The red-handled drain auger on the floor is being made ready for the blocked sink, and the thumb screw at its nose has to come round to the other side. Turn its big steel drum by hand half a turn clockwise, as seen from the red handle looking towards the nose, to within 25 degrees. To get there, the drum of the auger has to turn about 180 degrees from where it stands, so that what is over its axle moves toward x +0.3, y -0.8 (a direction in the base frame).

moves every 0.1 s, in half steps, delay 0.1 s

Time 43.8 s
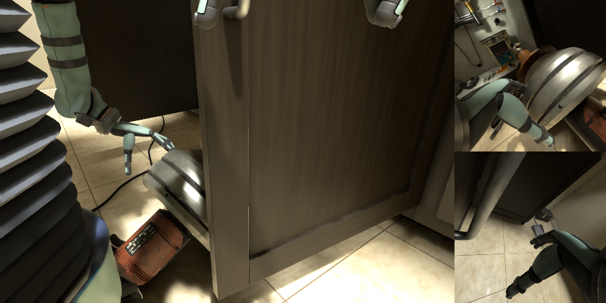C525 R509500295500600500598500481081t513490603i518589604m503590605e463469230 L452574392526592471412510453080t513511603i515398598m503398601e426467383

L496486466503498509500i503522509m501520505
L500484464506500509500i504524509m502522505
L499484466506500509500i504526509m502524505
L499484466504500508500i504527509m503526505
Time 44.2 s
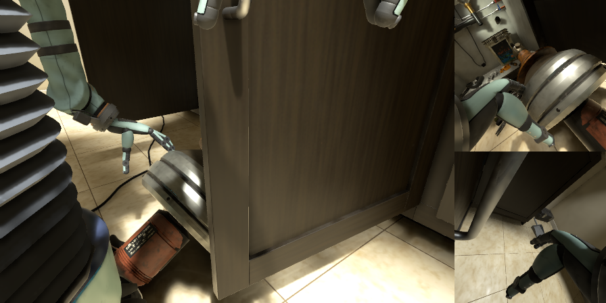C525 R509500295500600500598500481081t513490603i518589604m503590605e463469229 L454570388523595477414508449080t513511603i515402600m501400603e416460388

L497486464504500508500i504528509m503527504
L497488464505500511500i504528508m503527503
L496492463505500511500i503528507m502526502e470494480
L495496461503500509500i503527507m502525502e473498472
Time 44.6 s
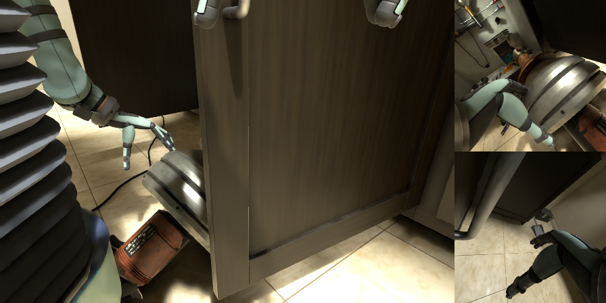C525 R509500295500600500598500481081t513490603i518589604m503590605e462469230 L456566385520597484416508446080t513510603i517408603m503407605e408456385

L496496459503500509500i503527506m502525501e469502460
L496498459505498511500e470504451
L498500460504498512500i502527505e476508450
L498500460502500511500m502524501e481508453
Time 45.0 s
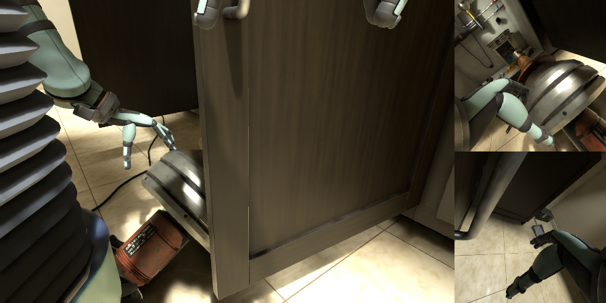C525 R509500295500600500598500481081t513490603i518589604m503590605e462469230 L458563380516598490418508443080t513510603i519410604m503409605e401456376

L498502460502500511500e487508455
L498504460502500511500i500527505m502524501e492508458
L501504460503500509500i499527505e496510466
L502504458502500511500m503525501e501510474
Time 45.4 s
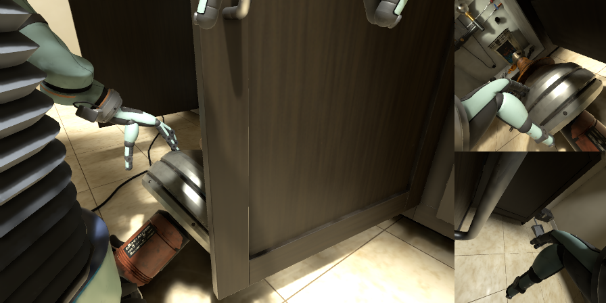C525 R509500295500600500598500481081t513490603i518589604m503590605e462469230 L461561376513599496420508440080t513510603i520411604m503410605e398458367

L502506458502500511500e505510482
L501508460502500511500e511512488
L500510461502500511500i498526504e513512492
L503510463501498510500e514512497
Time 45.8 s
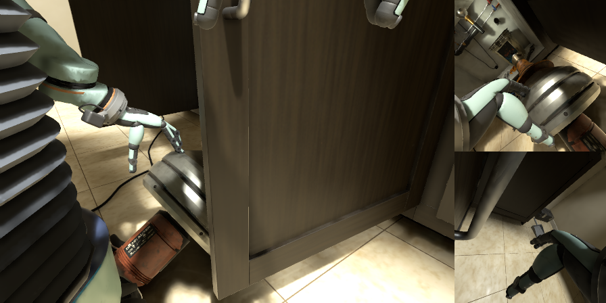C525 R509500295500600500598500481081t513490603i518589604m503590605e462469229 L464560371508600503422508439080t513510603i520411604m503410605e399459364

L515498478498500511500e518508524
L519484496496502509500i498525504e519498551
L501474513493504503500i498520503m503520501e503482557
L478472526489506498500i499512501m501511500e482466548
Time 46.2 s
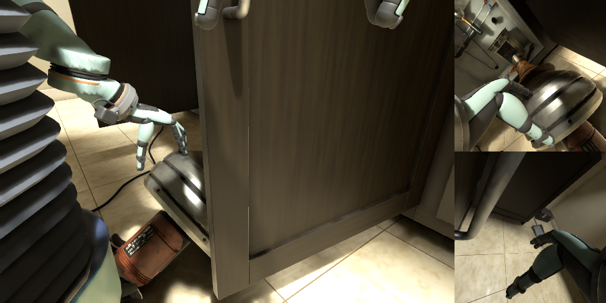C525 R509500295500600500598500481081t513490603i518589604m503590605e463469229 L468557371505600502422506438070t513510603i518427608m506427606e401458372

L460486548483510489500i499505500
L453502567481514482500i500484498m498486500
L453516567480514487500i501477496m498479499
L462526556482510490500m498481499
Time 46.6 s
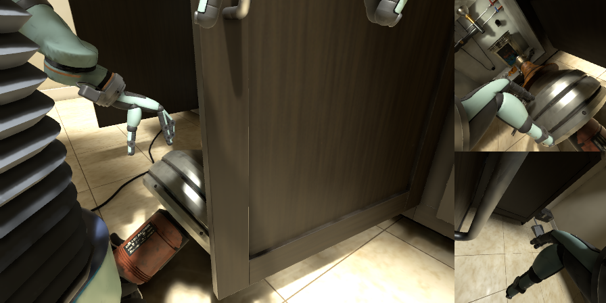C525 R509499295500600500598500481081t513490603i518589604m503590605e463469230 L460556381514599490417506444071t513511603i517428608m505425607e397452377

L474530550483508489500i500487497
L478530550483510489500
L482532548483510489500
L490540544486508488500
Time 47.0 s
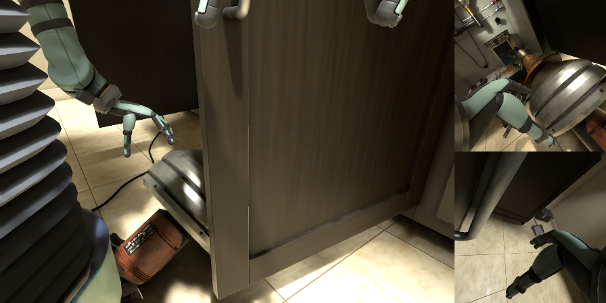C525 R509500295500600500598500481081t513490603i518589604m503590605e463469229 L454564394522594475413507451080t513510603i517412604m504411606e414454394

L495542540486508488500
L500526524490506493500
L503506507
hold
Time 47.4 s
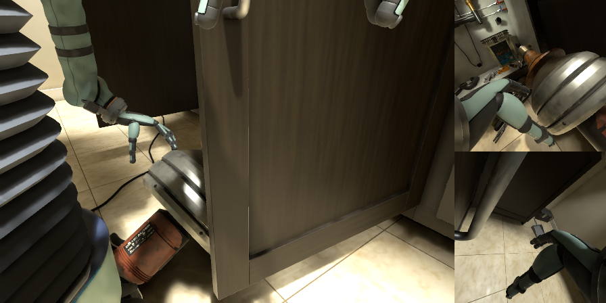C525 R509500295500600500598500481081t513490603i518589604m503590605e463469229 L454570399526591467411509455080t513510603i517411604m504411606e427464389

hold
hold
hold
hold
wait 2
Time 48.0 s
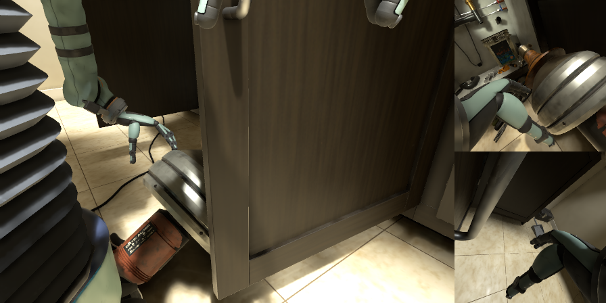C525 R509500295500600500598500481081t513490603i518589604m503590605e463469229 L454570399525591468411508454080t513510603i517411604m504411606e427464389

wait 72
L508504484502504501500
L514512468502508501500
L500516468502506501500
L482516473
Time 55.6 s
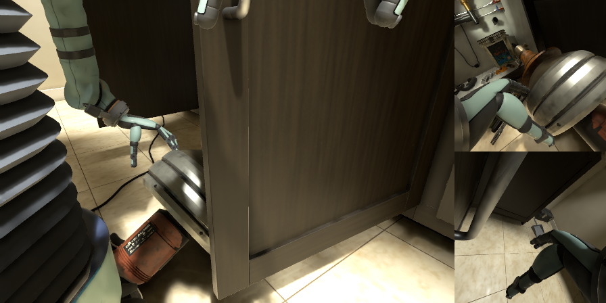C525 R509500295500600500598500481081t513490603i518589604m503590605e463469229 L455573395524592468410508457080t513510603i517409603m504410606e428465386

L478516475i502504502m500502500
L480516477i502509504m500508501
L482508476503498507500i502515506m500513503
L491494470505498511500i503519508m500517504
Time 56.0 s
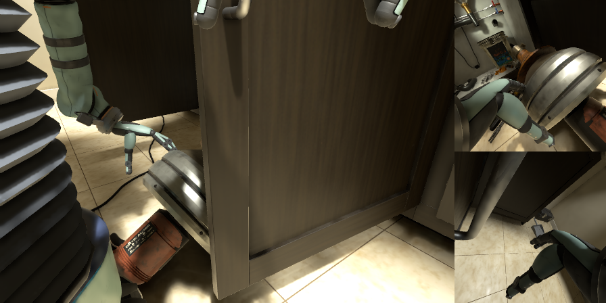C525 R509500295500600500598500481081t513490603i518589604m503590605e462469230 L452574393526592470411511456080t513511603i516397597m503397601e427468382

L497486464505500511500i503523510m501520505
L500482464503500509500i504524510m502523505
L499482466503500509500i504527510m503525505
L497484464506500509500i504526508m503527505e466480504
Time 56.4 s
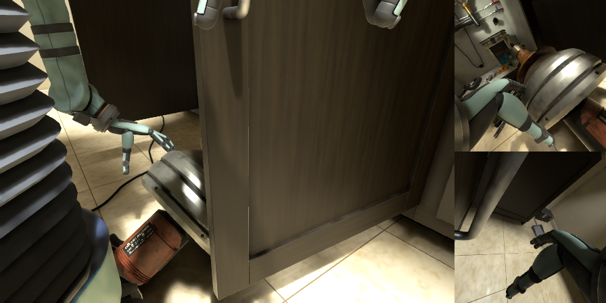C525 R509500295500600500598500481081t513490603i518589604m503590605e462469229 L454571389522594476413508452080t513511603i515403600m501400602e416459388

L497488464506500509500i504526508m503527504e468486493
L497490464503500509500i504527507m503527503
L497492462503498509500i504527507m503527503
L497494462505498511500i504528507m503527503
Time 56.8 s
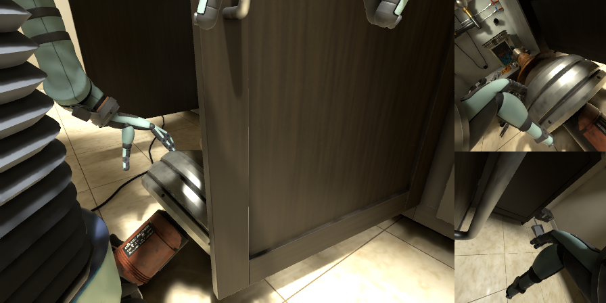C525 R509500295500600500598500481081t513490603i518589604m503590605e462469230 L455567385520596482415508448080t513510603i517406602m502405604e408456386

L498496460505500511500i503528506m503528502
L496498459505500511500i503528506
L496500459502500511500i502528506m502527501e476506453
L496502459502500511500e481506456
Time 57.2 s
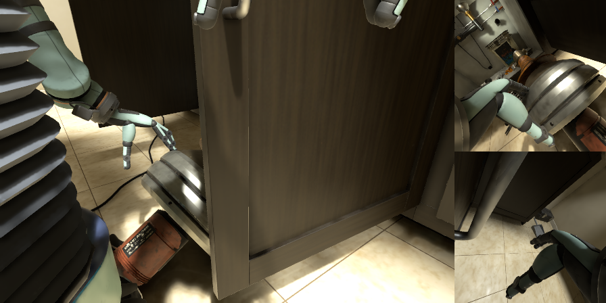C525 R509500295500600500598500481081t513490603i518589604m503590605e462469230 L458564381517598490417509445080t513510603i519409604m503409605e401456376

L496504459504500512500i500527505e487508455
L499504458502502511500i499527505e490510457
L502504458502502511500m502526501e496510463
L502506458502500511500i499527505e500510471
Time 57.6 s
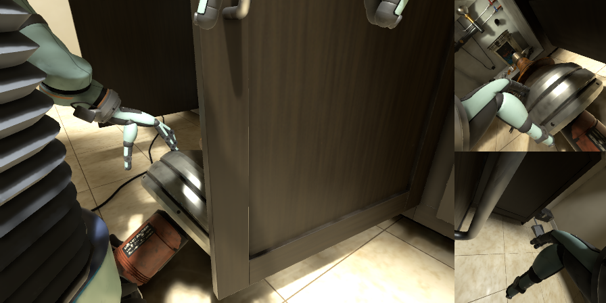C525 R509500295500600500598500481081t513490603i518589604m503590605e462469230 L460562376513599496419508442080t513510603i520410604m503409605e398458367

L502508458501500513500m503526501e506510480
L501510460501500513500i499526504e511512488
L501512460501500510500i498527504e513512492
L500512461502500511500e514514493
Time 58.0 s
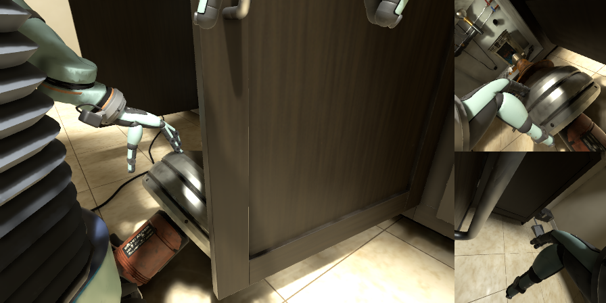C525 R509500295500600500598500481081t513490603i518589604m503590605e462469230 L464561371509600502420508440080t513510603i520411604m502409605e399459363

L502514461501498513500m504527501e516514494
L505512465499498512500e520516499
L515502481498500511500i498526504e522510525
L523488498496502509500m504527501e525504553
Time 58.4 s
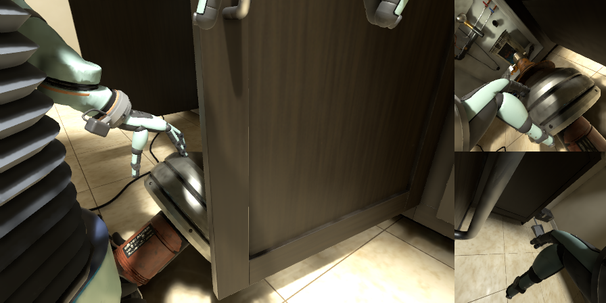C525 R509500295500600500598500481081t513490603i518589604m503590605e462469229 L467560366505600508422509438080t513510603i520413605m503411605e402462364

L510478499494504508500e512492557
L494468494493506503500i498512501m501514500e495480540
L483458489i498506501m501508500e478474522
L485454490i499488499m499491501e474476509
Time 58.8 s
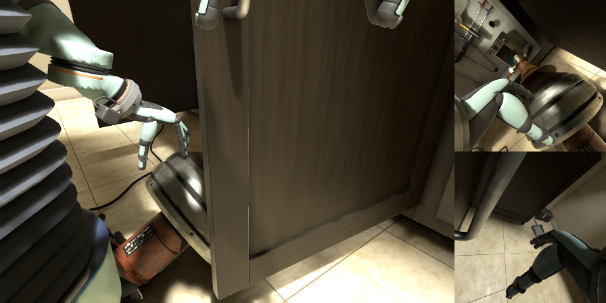C525 R509499295500600500598500481081t513490603i518589604m503590605e463469230 L469554365502600506420505440064t513510603i517434608m507433606e401458372

L491472496i501482497m499484500
L496490499i501484497m498483500
Li501486496m499487498
Lm498491498
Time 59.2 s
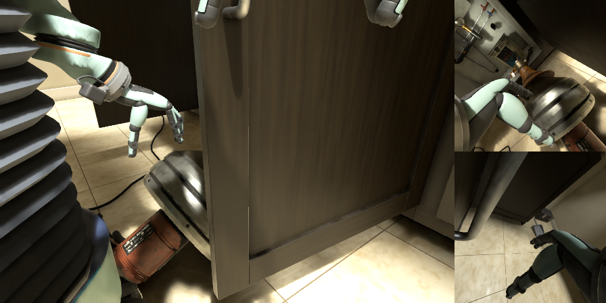C525 R509500295500600500598500481081t513490603i518589604m503590605e463469230 L468549365502600505420504440080t513511603i517418606m505418607e399456373

hold
Lm499497499
hold
hold
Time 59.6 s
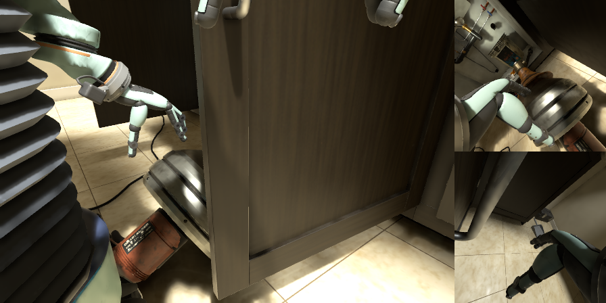C525 R509500295500600500598500481081t513490603i518589604m503590605e463469230 L468549365502600505420504440080t513510603i518414605m504410605e399456373

hold
hold
hold
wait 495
Le508502513
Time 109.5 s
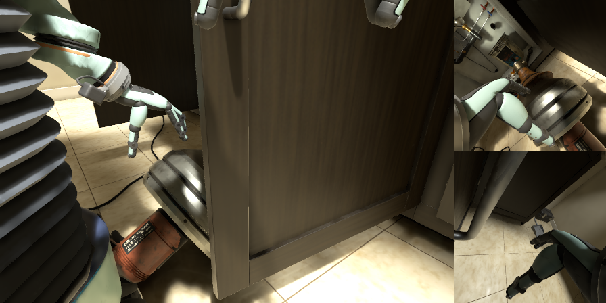C525 R509500295500600500598500481081t513490603i518589604m503590605e462469230 L468550365502600505420504440080t513511603i518412605m504410605e399456373

Le528502545
L501498498e550502572
Le566500578
Le573500574
